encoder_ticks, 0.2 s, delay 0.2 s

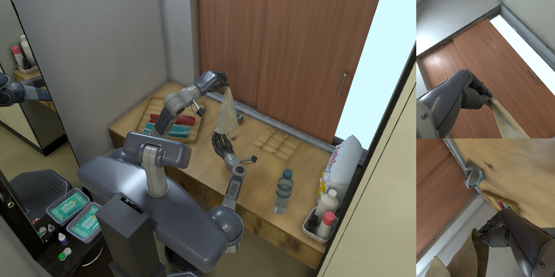R joints -36 35 19 57 87 -39 78, 619 173 988, 35 66 66, 41 53 -74, 0, tips 15 42 125, 25 49 125, 5 51 126, -13 47 122, -28 49 110. L joints 24 70 -27 110 24 -70 21, 580 128 1317, 83 -23 -51, -49 13 -86, 0, tips 10 -46 123, 22 -46 124, 3 -53 128, -13 -47 122, -27 -49 110. Torso joints 553. Base. Camera -418 -543 2235, 55 42 -72, 60 -80 -1
1641,2441,2267,2696,3041,1608,2940,0,15,42,125,25,49,125,5,51,126,-13,47,122,-28,49,110,2315,2839,1746,3298,2326,1257,2291,0,10,-46,123,22,-46,124,3,-53,128,-13,-47,122,-27,-49,110,553,0,0,2048

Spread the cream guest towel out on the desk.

1653,2423,2234,2755,2916,1679,2949,0,18,70,112,19,34,119,5,43,122,-13,47,122,-28,49,110,2341,2831,1761,3319,2375,1247,2269,0,18,-69,112,19,-34,119,5,-41,121,-13,-47,122,-27,-50,110,553,0,0,2048
